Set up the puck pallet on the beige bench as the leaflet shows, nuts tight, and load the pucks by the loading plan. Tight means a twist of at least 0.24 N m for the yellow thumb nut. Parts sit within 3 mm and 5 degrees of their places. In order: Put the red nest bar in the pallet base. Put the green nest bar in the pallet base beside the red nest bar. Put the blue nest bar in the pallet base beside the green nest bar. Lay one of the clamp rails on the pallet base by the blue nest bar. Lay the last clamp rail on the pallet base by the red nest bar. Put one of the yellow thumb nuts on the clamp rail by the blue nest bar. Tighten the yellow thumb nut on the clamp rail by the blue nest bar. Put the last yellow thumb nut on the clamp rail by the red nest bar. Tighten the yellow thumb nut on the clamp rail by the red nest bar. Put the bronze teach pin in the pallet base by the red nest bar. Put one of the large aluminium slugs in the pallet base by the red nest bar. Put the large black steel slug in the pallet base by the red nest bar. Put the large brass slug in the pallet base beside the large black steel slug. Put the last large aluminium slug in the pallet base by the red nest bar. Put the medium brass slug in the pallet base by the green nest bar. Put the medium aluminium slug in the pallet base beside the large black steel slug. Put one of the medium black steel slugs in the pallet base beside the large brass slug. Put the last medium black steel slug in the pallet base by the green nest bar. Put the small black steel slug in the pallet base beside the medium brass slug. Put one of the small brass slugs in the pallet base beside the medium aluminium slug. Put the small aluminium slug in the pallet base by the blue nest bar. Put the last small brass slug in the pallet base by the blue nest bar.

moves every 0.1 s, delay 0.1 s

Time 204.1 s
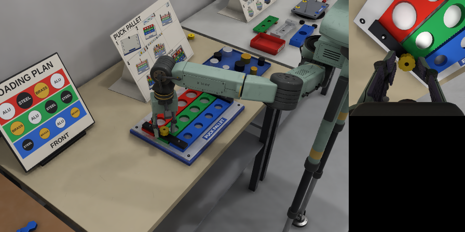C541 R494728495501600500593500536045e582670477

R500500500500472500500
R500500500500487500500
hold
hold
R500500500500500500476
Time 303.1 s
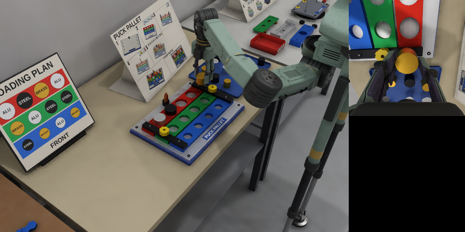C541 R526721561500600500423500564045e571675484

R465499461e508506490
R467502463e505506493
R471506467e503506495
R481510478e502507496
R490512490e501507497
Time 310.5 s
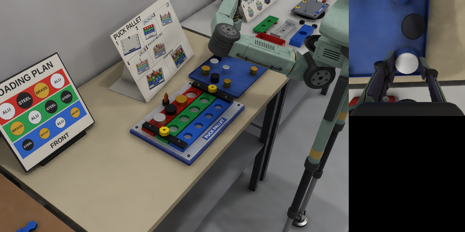C541 R564732641500600500423500564045e546673553

R489467479
R482471467
R479481459
R477490455
R475494453
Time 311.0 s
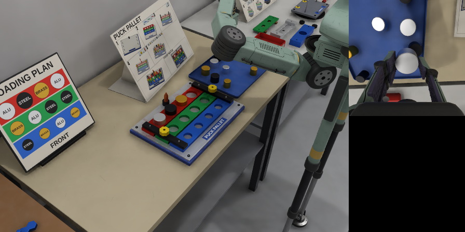C541 R555720623500600500423500564045e548669533

R474497453
R474499453
R475500453
R476500454
R475500452
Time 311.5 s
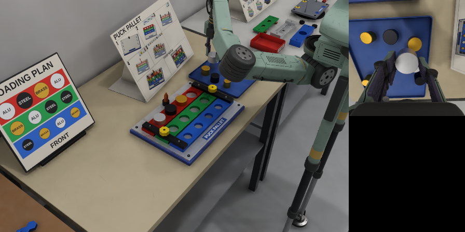C541 R541719597500600500423500564045e554673509

R475500453
R475500453
R474500453e524494468
R475500453e525491471
R476500454e521500474
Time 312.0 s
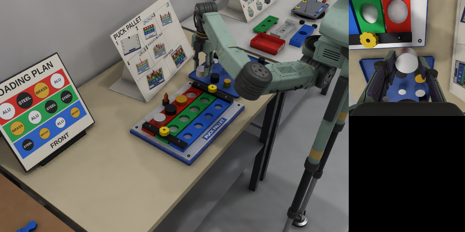C541 R528720572500600500423500564045e565674491

R477505458e516508478
R480511464
R488514476
R495515489
R498510497
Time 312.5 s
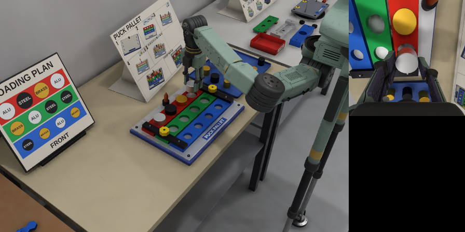C541 R519726556500600500423500564045e571679483

R499503500
hold
hold
R500505500
R500510500
R500512500
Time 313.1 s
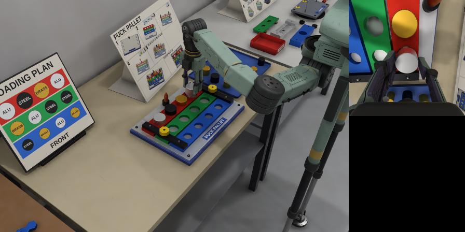C541 R519728556500600500423500564045e571681483

R500511500
R500508499
hold
R500502500500500500500
hold
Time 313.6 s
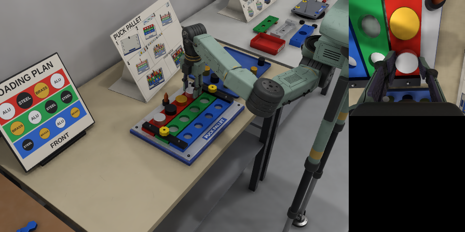C541 R519731556500600500423500564045e571682482

R500502500500500500511
hold
hold
hold
R500498500
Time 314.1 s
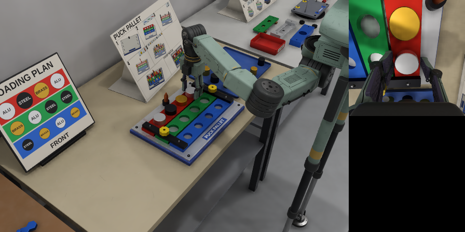C541 R519732556500600500423500564056e571682482

R500490500
R501482502500500500496
R505478511500497500500
R508479523500493500500
R513486536500489500500
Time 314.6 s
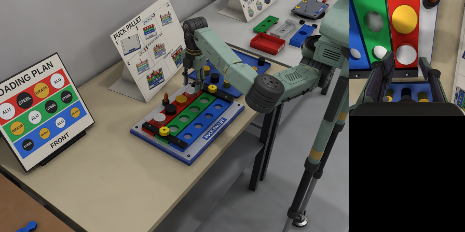C541 R521723560500600500420500560052e569677485

R516495544500486500500
R518500549500484500500
R518501548500484500500
R518500547500485500500
R518500547501485500500
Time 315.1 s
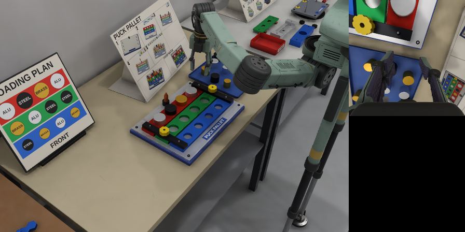C541 R530722586500600499406500535052e560670501

R516503544501486500500
R514506538501488500500
R509510525500492500500
R504512512500496500500
R501509504501498500500
